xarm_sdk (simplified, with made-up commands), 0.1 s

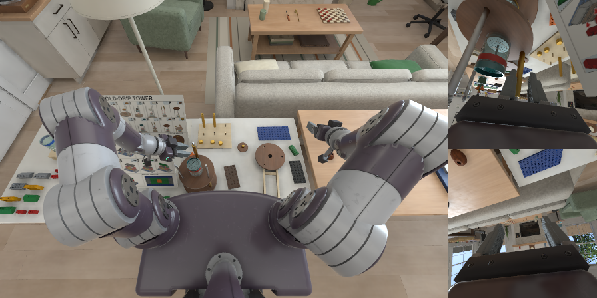R 419 -390 1039, 75 -12 -65, 17 99 1, 80. L 357 162 951, 25 -60 -76, 93 38 1, 26. Base. Head 0 62. Camera 5 -1 1632, 47 0 -88, 0 -100 0
right.set_servo_cartesian([418.6, -389.6, 1038.6, 179.3, 49.6, 169.7])
right.set_gripper_position(723)
left.set_servo_cartesian([356.9, 161.8, 951.2, 179.4, 40.9, 111.9])
left.set_gripper_position(233)
base.move(0.0, 0.0, 0.0)
head.move(-0.1, 62.1)

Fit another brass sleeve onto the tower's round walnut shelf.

right.set_servo_cartesian([418.6, -389.1, 1038.7, 179.3, 49.5, 169.6])
left.set_servo_cartesian([372.4, 184.0, 971.7, 179.9, 41.6, 116.5])
